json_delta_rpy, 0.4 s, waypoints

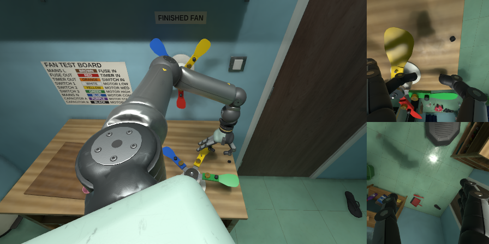R 523 -269 458, 0 0 -100, 0 100 0, 126, tips 0 -75 145, 23 74 147, 0 74 147, -23 74 147. L 462 434 138, -12 -7 -99, 75 -66 -5, 40, tips 0 30 129, 23 -101 131, 0 -28 130, -23 -101 130. Base. Head 64 42. Camera 93 76 788, 32 66 -68, 90 -44 0

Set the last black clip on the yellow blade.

{"right": {"position": {"x": -0.6, "y": -0.3, "z": 0.4}, "rotation": {"roll": 0.1, "pitch": -0.1, "yaw": 0.0}}, "left": {"position": {"x": 91.7, "y": -36.0, "z": -3.8}, "rotation": {"roll": -6.2, "pitch": 6.9, "yaw": 12.5}, "grip": 0.31, "thumb": {"thumb_x": 0.0, "thumb_y": 0.1, "thumb_z": 0.3}, "index": {"index_x": 0.0, "index_y": -2.5, "index_z": -2.5}, "middle": {"middle_x": 0.0, "middle_y": -0.4, "middle_z": -0.1}, "ring": {"ring_x": 0.0, "ring_y": -1.5, "ring_z": -0.7}}, "base": {"forward": -0.2, "left": 0.1, "turn_left": 0.0}}
